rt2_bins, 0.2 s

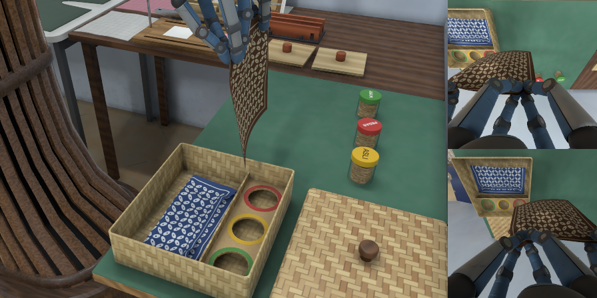R 642 -161 336, 33 -1 -94, 71 67 24, 0, tips 0 -7 182, 13 0 180, 1 12 183, -12 4 182. L 651 7 335, 32 -1 -95, -63 74 -22, 9, tips 0 16 180, 14 1 175, 3 -12 182, -4 0 181. Base. Camera 856 -828 648, -26 76 -60, 95 32 0

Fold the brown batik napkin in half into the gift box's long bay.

0 126 89 128 128 129 127 255 128 128 128 128 128 128 128 128 128 128 128 128 126 90 129 128 128 128 255 128 128 128 128 128 128 128 128 128 128 128 128 128 128 128
